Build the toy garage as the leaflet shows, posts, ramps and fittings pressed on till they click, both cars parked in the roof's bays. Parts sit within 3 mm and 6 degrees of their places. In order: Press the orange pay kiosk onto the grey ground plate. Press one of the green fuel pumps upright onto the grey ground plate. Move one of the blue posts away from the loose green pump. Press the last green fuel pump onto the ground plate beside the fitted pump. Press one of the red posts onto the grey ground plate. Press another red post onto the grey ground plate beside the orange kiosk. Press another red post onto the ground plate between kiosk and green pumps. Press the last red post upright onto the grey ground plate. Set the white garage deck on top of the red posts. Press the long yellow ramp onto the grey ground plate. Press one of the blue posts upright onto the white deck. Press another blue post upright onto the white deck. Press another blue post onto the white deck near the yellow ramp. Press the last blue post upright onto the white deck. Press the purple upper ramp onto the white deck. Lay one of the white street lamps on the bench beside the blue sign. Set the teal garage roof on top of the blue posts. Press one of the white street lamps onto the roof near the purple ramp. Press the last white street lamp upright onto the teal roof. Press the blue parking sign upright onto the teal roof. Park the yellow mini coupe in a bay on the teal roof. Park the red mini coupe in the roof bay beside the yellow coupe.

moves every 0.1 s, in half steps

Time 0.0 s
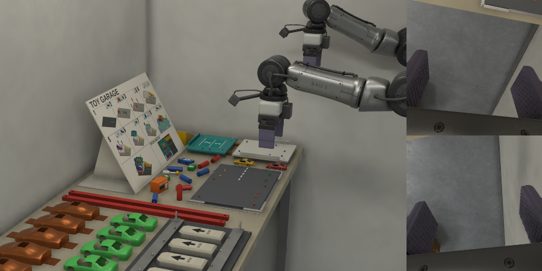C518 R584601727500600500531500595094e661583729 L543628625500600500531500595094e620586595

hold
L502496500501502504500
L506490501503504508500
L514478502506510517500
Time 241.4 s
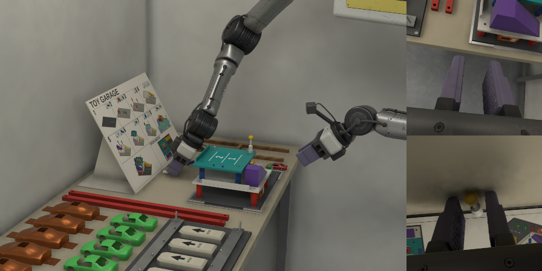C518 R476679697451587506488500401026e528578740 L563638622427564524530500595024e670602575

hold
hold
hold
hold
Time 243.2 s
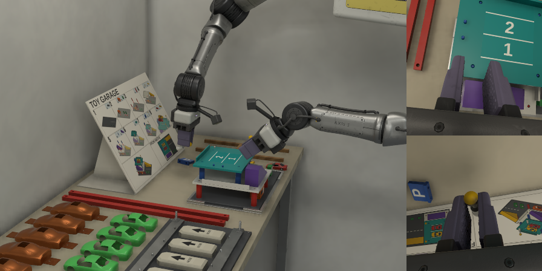C518 R487654694499600501465500406012e519558750 L526642645427564524531500595024e635605598

R553458476470532432500 L445520536
R551454476468532434500 L465522524
R549454476463532437500 L485520510
R548452474459532439500 L496514501
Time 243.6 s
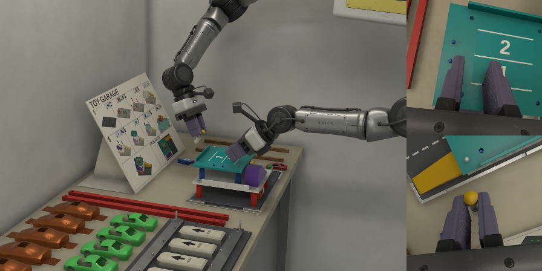C518 R497645690538589476446500416012e518554752 L519646649427564524531500595024e626603605

R545454475457530442500 L500510498
R541460477458528448500
R532476482465524459500
R522498487473518472500
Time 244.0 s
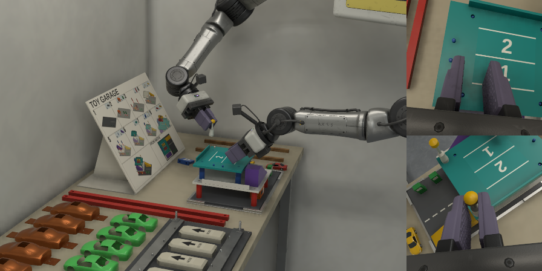C518 R506637685558556441429500430012e523557755 L519647649427564524531500595024e626603605

R513520492484512484500
R506532497493506493500
R500528498
R500518500
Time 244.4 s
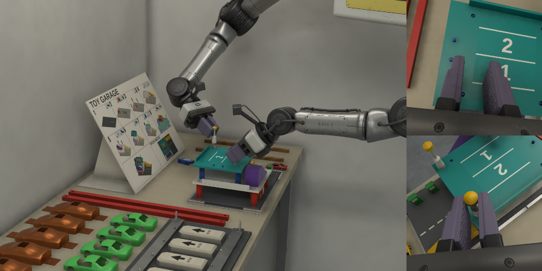C518 R507642684558549436426500433012e526564753 L519647649427564524530500595024e626603605

R500510500
hold
hold
hold
R500504502 L502504500
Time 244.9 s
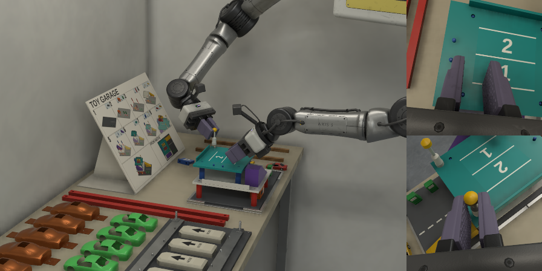C518 R507643684558550436426500433012e527565752 L519647649427564524530500595024e626603605

R502508502502500500500 L502508500
R502508500 L502510500
R500506500 L500508500
R500506500 L500508500
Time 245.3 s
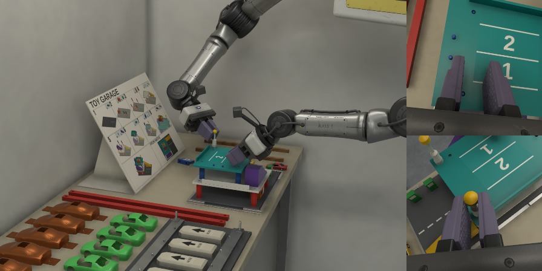C518 R508645684558550436426501433012e527566752 L519649649427564524530500595024e626603605

R500506500 L500506502
R500510498 L498506502
R502512498
R504516497 Le497498496
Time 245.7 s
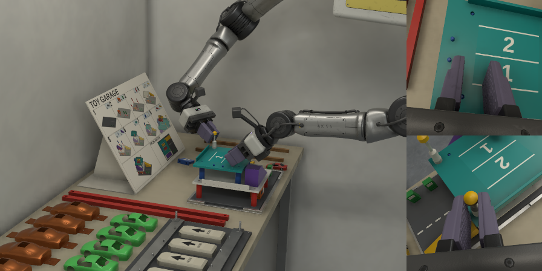C518 R508646684559549436426501433012e527567750 L519650650427564524531500595024e625603606

R504518497 L502508498
R506520497
R506518497
R504510499 L506504497
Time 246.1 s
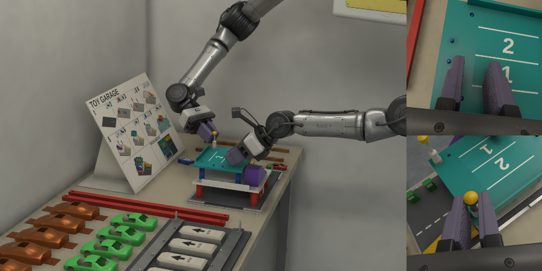C518 R507646684559548436426500432012e528568750 L518650650427564524531500595024e625602605

R502502500 L509502495
R502500502
hold
L500502500500500500500
hold
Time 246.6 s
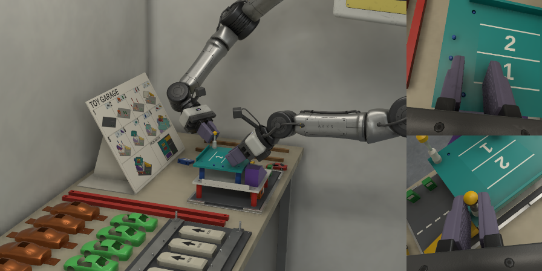C518 R508646684558550436426500433012e527567751 L519650649427564524530500595024e625603605

R500500500500500500511
hold
hold
hold
hold
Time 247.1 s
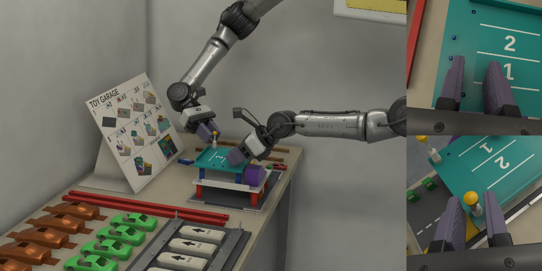C518 R508646684558550436426500433023e527567751 L519650649427564524530500595024e625603605

hold
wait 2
Re506506499
Re520520498
Re532532498
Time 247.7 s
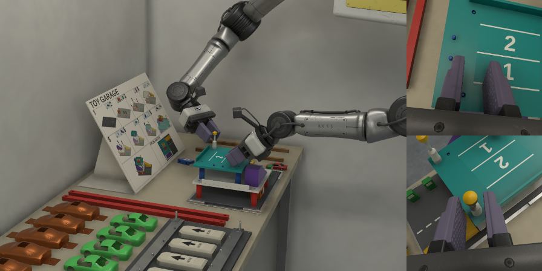C518 R507646684558550436426500433023e529569751 L519650649427564524531500595024e625602605

Re539538497
Re539540493
Re540540489
Re540540485
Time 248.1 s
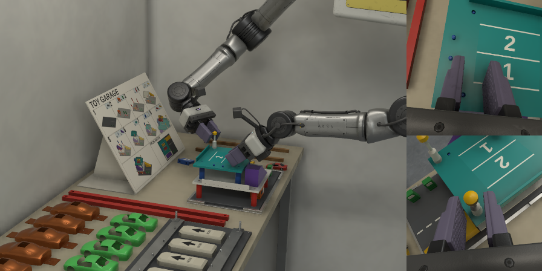C518 R507646684558550436426500433023e538577749 L519650649427564524531500595024e625603605

Re541542479
Re539542475
Re538542470
Re532536472
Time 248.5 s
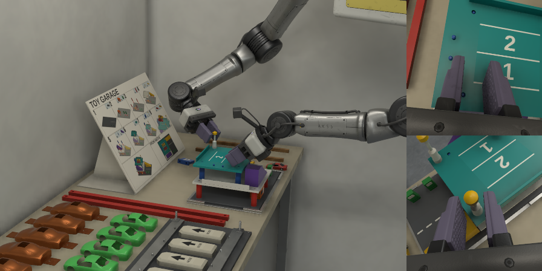C518 R508646684558550436426500433023e547586744 L519650649427564524531500595024e625603605

hold
hold
hold
R500492500 L502494498
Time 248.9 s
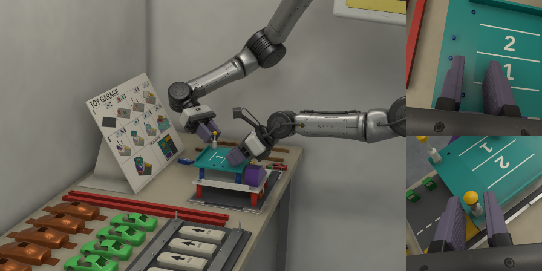C518 R508646684558550436426500433023e549588742 L519650649427564524531500595024e625603605

R502482500 L505486493498498498500
R500464500 L511474473499494494500
R500446496502502500500 L520468450498490488500
R504434482504510502500 L530466423495484479500
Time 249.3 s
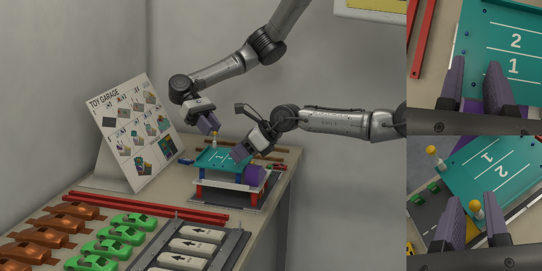C518 R508638684558551436425501433023e550586746 L522645643429568520526500596024e629604601

R508430465505520505500 L540468404495480473532
R511434441509534505500 L546470391496478471500e525500445
R516440421513548508500e556512507 L549470385496476471500e521498442
R520444408517556508500e559520495 L549470385496476469500
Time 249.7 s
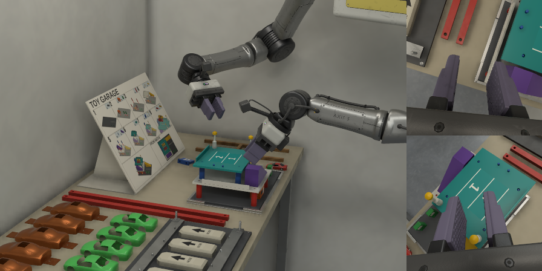C518 R509626674543557430414501449023e559586751 L530639624441580508513499599034e634604590

R522446402519560506500e551526482 L551470385498476468500
R521444400519562506500e539536463 L549470385500476468500
R521444400520564504500e532550433 L549470385502476468500
R522444402520564500500e526562401 L551470385502474468500
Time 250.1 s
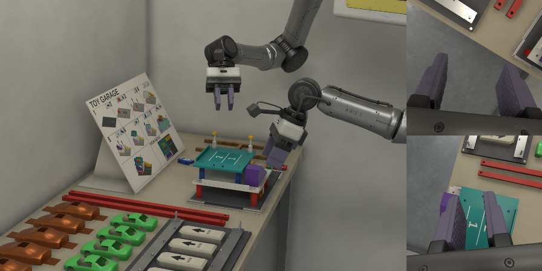C518 R515612650501571430400500498023e568594742 L542631596464593498492499600056e637602579

R522446406521564497500e520564373 L551468385504474470500
R516452417519558496500e511554366 L548468387506476470500
R515460431515548496500e505538376 L548468391506478468500
R510472455511532495500 L544472403507478473500
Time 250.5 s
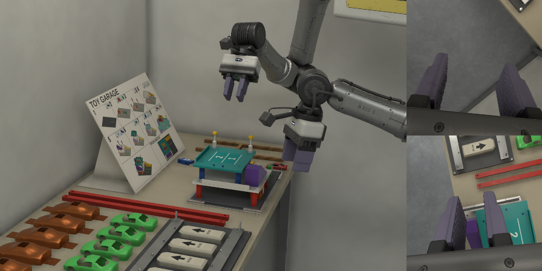C518 R519601632476580445408500540023e571605715 L553624571487599497474499597056e639598568

R505482472506520497500 L536476418507482477500
R503494488 L525486445506488485500
R500500498502502500500 L514490467503492490500
L508496487
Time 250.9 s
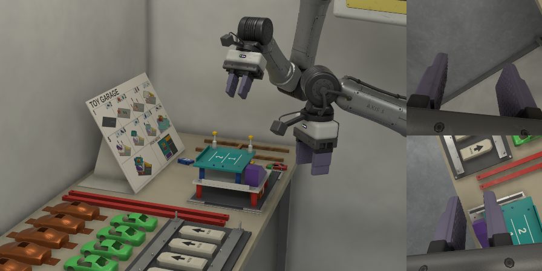C518 R520599628473582449412500548023e571607707 L559620559498600501465499594056e638595562

hold
R500500500
hold
hold
L500500500 B500500496
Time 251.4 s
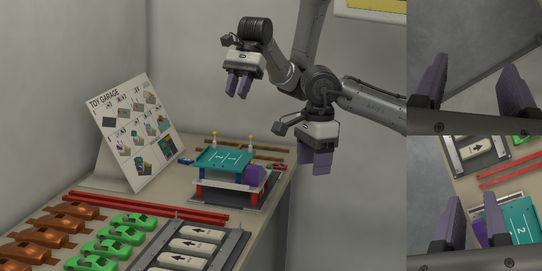C518 R520599628472582450412500548023e570607707 L559620558500600501464499593056e638595561

B500500489
B500500482
B500500475
B500500467
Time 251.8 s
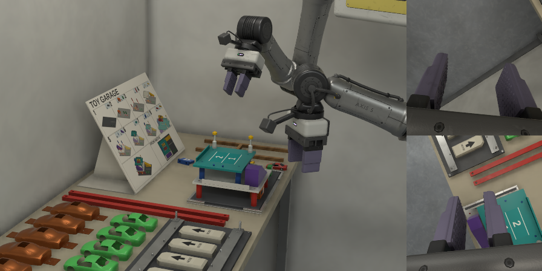C518 R518599635469582452416500553023e573607710 L553620562500600501470499595056e633595561

B500500460
B500500454
B500500448
B500500442
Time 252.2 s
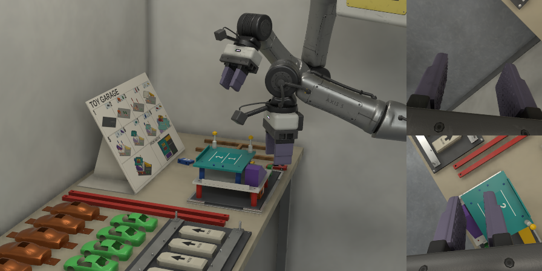C518 R516599649464582456423500564023e581607717 L542620572500600501482499598056e620595561

B500500437
B500500433
B500500428
B500500424
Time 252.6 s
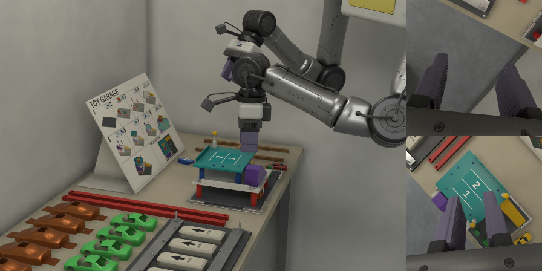C518 R517599671455582464437500578023e594607725 L527620591500600501503499600056e601595564

B500500422
B500500420
B500500419
B500500418
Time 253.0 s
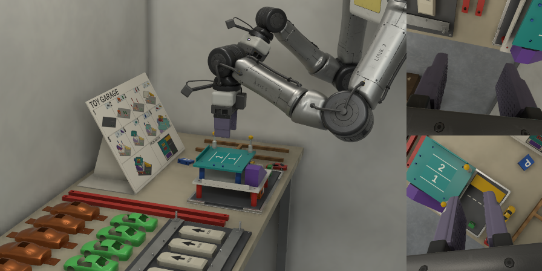C518 R525599700447582478461500592023e612607730 L512620620500600501530499595056e579595573

B500500417
B500500418
B500500419
B500500421
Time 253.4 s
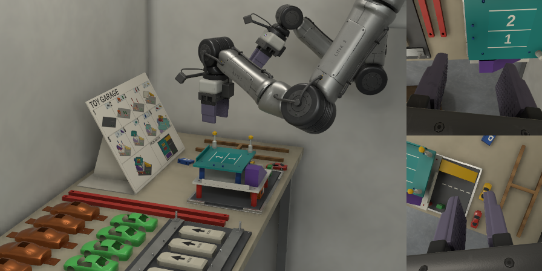C518 R538599721444582490482500598023e631607731 L507620646500600500550499587056e560595587

B500500424
B500500427
B500500431
B500500436
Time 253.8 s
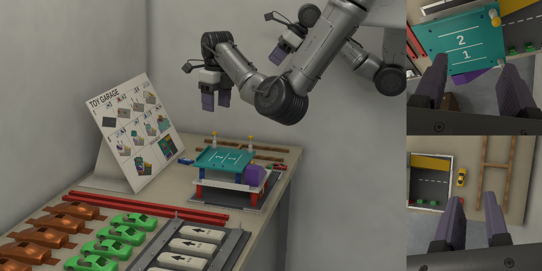C518 R555599740443582503505500600023e648607728 L508620673500600500568499573056e546595604

B500500440
B500500445
B500500452
B500500458
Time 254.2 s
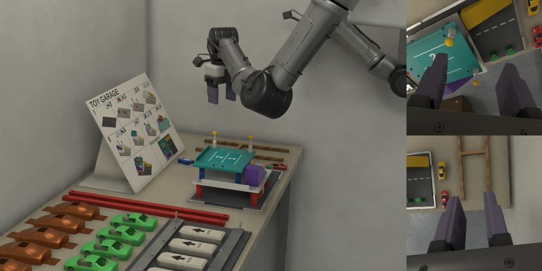C518 R571599751444582513523500597023e660607723 L514620695500600500581499559056e538595618

B500500465
B500500472
B500500479
B500500487
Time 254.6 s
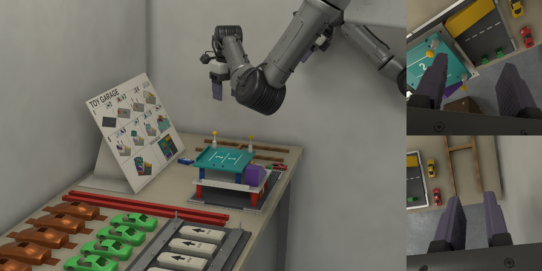C518 R579599755446582518531500595023e666607720 L517620703500600500585499553056e535595626

B500500494
hold
hold
hold
R500502500
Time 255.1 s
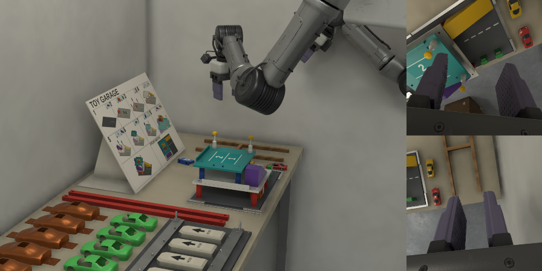C518 R580599756446582518532500595023e666607720 L517620704501600500585499552056e535595627

R500506500e500506500 L500498500e498506502
R500512500e500512500 Le498510504
R500516500e500518500 Le496514503
R500520500e500522500 Le493518505
